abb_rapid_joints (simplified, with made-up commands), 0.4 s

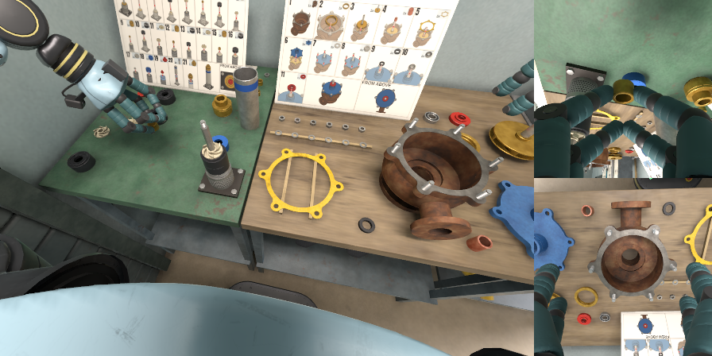R joints 137 61 -102 99 -62 115 132, 402 -299 1120, 0 0 -100, 0 100 0, 112, tips 19 -66 131, 19 66 131, -19 66 131, -19 -66 131. L joints 74 92 -63 112 117 -80 -140, 416 326 960, 16 -47 -87, 95 32 0, 15, tips 18 16 131, 19 -15 131, -19 -6 128, -19 7 128. Torso joints 604. Base. Camera 120 15 1290, 52 11 -85, 21 -98 0
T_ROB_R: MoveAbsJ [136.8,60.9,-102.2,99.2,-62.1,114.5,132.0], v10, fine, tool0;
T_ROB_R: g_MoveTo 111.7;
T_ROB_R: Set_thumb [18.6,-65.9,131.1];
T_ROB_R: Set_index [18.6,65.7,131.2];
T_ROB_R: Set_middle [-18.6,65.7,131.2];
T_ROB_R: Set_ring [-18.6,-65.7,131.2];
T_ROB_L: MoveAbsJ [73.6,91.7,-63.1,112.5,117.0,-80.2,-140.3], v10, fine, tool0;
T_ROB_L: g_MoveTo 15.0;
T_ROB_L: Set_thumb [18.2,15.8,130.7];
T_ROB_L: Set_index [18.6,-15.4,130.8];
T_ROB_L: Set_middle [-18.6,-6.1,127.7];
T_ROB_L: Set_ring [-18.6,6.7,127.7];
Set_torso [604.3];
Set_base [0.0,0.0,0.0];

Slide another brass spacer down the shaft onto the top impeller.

T_ROB_L: MoveAbsJ [80.6,81.8,-54.8,121.7,118.1,-86.5,-119.1], v300, fine, tool0;
T_ROB_L: g_MoveTo 0.1;
T_ROB_L: Set_thumb [18.1,9.3,127.5];
T_ROB_L: Set_index [18.6,-3.5,126.8];
T_ROB_L: Set_middle [-18.6,-2.6,126.2];
T_ROB_L: Set_ring [-18.6,2.9,126.1];
Set_base [-0.1,-0.1,0.0];
